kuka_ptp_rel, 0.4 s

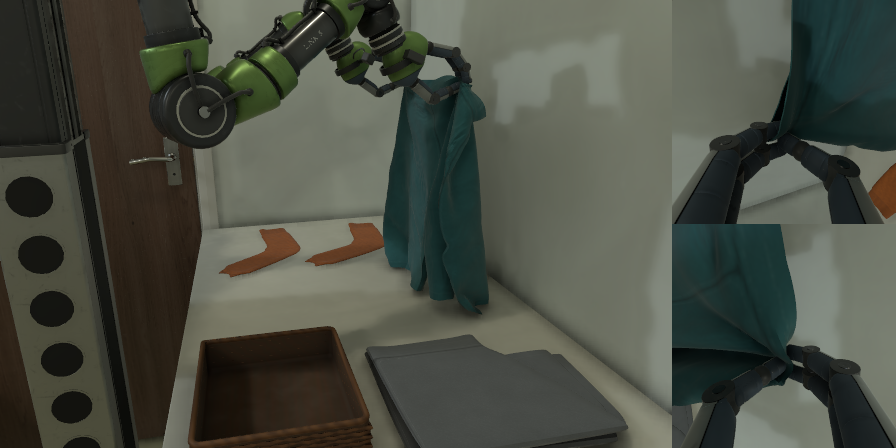R joints -14 1 125 -6 -99 11, 597 -140 451, 93 0 -38, 38 0 93, 0, tips 0 -6 141, 12 9 146, -12 8 145. L joints -17 2 125 -8 -100 13, 598 120 452, 93 0 -38, -38 0 -93, 0, tips 0 2 141, 12 -7 145, -12 -2 143. Torso joints 839. Base. Camera 104 -965 469, 28 92 -28, 95 -30 -3

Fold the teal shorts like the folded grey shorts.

R: PTP_REL {A1 -1.09, A2 3.08, A3 -3.54, A4 -0.50, A5 0.32, A6 0.94}
L: PTP_REL {A1 2.68, A2 2.34, A3 -2.65, A4 1.26, A5 0.55, A6 -2.12}
